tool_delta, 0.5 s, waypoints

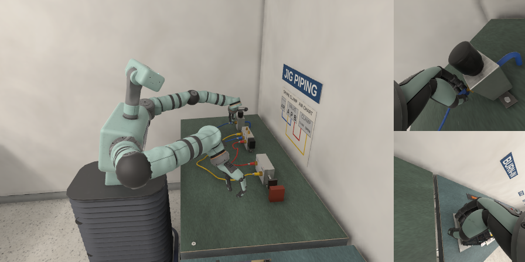R 101 567 670, 0 100 0, 75 0 -66, 25, tips 13 20 105, 17 58 105, 3 58 105. L 211 726 1586, -1 100 -1, 15 0 -99, 8, tips 10 -28 104, 20 -47 106, 4 -50 104. Base. Camera 781, -2 44 90, 100 5 0

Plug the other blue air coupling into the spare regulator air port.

R500501500500500500499t500500500i500500500m500500501 L504503500499500500492t507471486i496520491m500511495 B500501500
